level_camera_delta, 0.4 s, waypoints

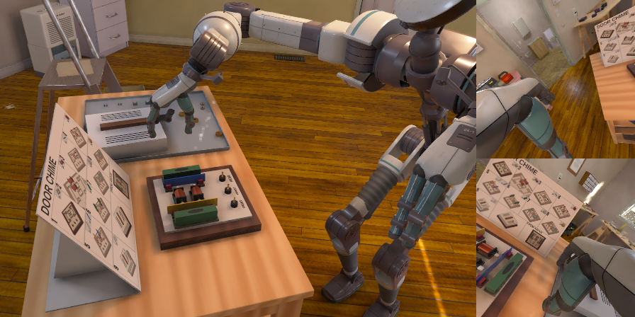R -168 604 998, -1 100 0, -95 -1 -30, 54, tips 21 7 154, 21 109 155, 9 54 93. L 325 437 494, 0 100 0, 72 0 70, 119, tips 22 14 152, 30 -130 154, 6 -130 154. Base. Camera 732, 3 57 82, 100 -5 0

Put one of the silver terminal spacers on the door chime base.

R460500590501499500477t504516480i504483481m500500500 L500500499500500500500 B500500500
